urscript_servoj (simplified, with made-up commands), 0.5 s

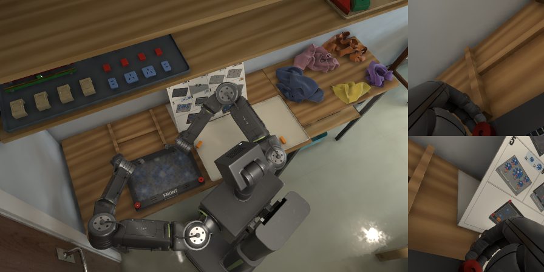R joints 114 12 -130 115 77 -81 150, 458 -89 50, 0 0 -100, 65 -76 0, 18, tips 14 24 104, 20 53 105, 5 56 105, -9 36 47, -18 35 43. L joints 105 49 -123 106 56 -45 67, 568 200 51, 0 0 -100, -99 15 0, 18, tips 13 -24 104, 20 -55 105, 5 -54 105, -9 -36 47, -18 -35 43. Torso joints 603. Base. Camera -42 341 1362, 31 -36 -88, -70 -71 4
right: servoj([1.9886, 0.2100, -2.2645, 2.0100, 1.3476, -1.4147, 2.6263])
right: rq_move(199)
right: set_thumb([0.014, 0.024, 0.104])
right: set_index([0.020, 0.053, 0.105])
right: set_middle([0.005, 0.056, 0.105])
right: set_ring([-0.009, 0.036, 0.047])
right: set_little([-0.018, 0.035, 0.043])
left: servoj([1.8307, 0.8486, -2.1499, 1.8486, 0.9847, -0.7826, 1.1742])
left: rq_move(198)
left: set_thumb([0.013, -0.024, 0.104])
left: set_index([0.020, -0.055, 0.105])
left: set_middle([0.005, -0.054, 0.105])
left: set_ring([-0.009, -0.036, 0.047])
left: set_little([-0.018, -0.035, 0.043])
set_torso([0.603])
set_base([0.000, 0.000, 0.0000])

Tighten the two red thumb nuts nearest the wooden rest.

right: servoj([1.9941, 0.2140, -2.2610, 2.0184, 1.3523, -1.4194, 2.6272])
right: rq_move(241)
right: set_thumb([0.013, 0.028, 0.103])
right: set_index([0.019, 0.053, 0.105])
right: set_middle([0.005, 0.053, 0.105])
right: set_ring([-0.009, 0.035, 0.049])
right: set_little([-0.018, 0.034, 0.045])
left: servoj([1.8309, 0.8494, -2.1494, 1.8532, 0.9821, -0.7850, 1.1778])
left: rq_move(244)
left: set_thumb([0.012, -0.032, 0.102])
left: set_index([0.020, -0.050, 0.104])
left: set_middle([0.005, -0.049, 0.103])
left: set_little([-0.017, -0.035, 0.044])
set_base([0.000, 0.000, -0.0001])
